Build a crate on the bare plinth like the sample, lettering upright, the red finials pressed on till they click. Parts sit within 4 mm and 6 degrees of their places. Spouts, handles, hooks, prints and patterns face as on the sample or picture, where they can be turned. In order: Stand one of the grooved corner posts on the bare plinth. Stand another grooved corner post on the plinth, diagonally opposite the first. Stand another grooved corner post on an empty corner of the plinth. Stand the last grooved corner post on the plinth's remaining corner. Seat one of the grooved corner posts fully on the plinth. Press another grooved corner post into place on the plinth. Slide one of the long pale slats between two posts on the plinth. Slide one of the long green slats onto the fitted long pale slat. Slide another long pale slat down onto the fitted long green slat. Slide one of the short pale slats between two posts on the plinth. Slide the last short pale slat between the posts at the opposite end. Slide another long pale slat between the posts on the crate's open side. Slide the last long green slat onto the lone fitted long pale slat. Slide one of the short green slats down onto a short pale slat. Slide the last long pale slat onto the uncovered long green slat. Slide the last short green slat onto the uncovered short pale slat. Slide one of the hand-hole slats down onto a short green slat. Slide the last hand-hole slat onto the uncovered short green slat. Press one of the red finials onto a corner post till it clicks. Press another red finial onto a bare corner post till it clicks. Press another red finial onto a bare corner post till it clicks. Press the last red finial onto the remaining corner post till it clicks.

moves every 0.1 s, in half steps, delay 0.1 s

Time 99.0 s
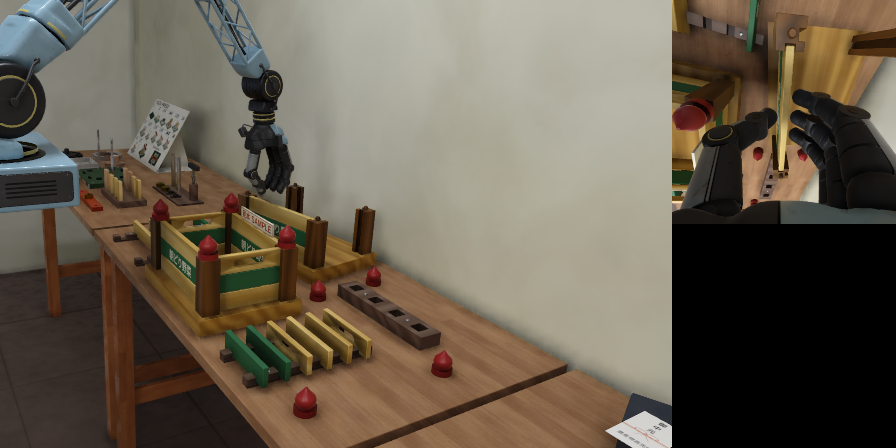C518 R467612666509599508571488570017t500479676i530519678m500519679r470519678e406461605

R527460398499504501500
R527470395499504501500
R530476393499504501500
R530482390499506501500
R528486391
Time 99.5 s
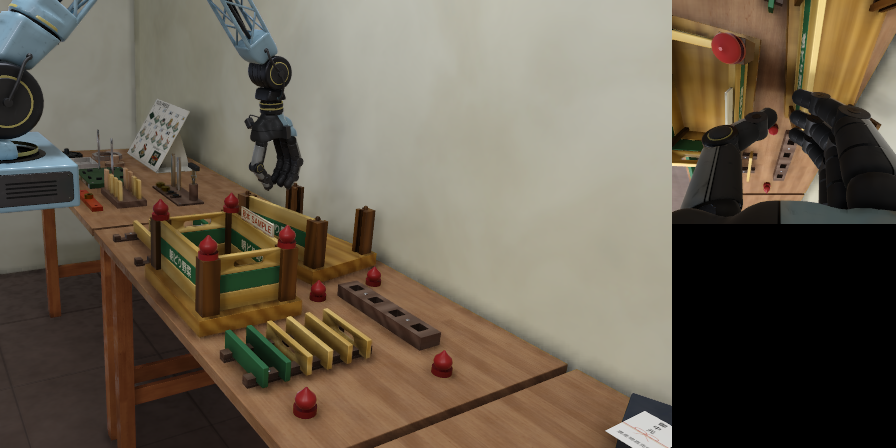C518 R474603639509599507573489568017t500478676i530519678m500519679r470519678e407449587

R528490391499504501500
R528492391499504501500
R528492391497504500500
R528494391497504500500
R528498391499504501500
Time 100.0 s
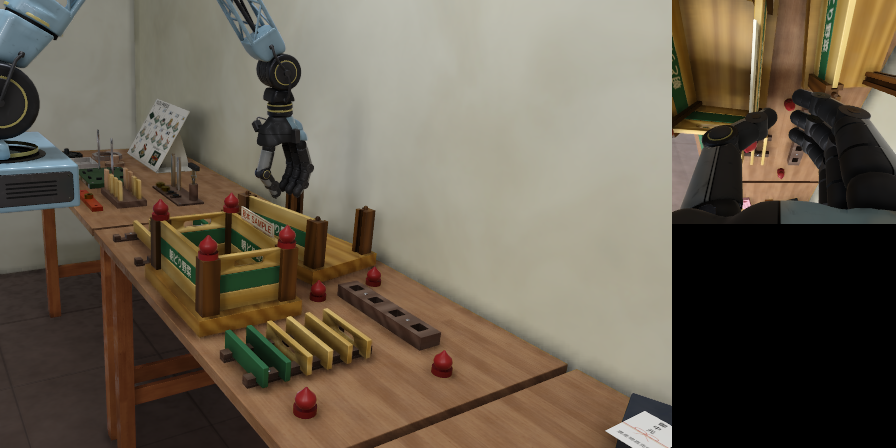C518 R481600611508599506575490565017t500478676i530519678m500519679r470519678e409444572

R530500390500506500500
R530504390e514494455
R528506391499504501500
R528512391499504501500
R530518390499506501500
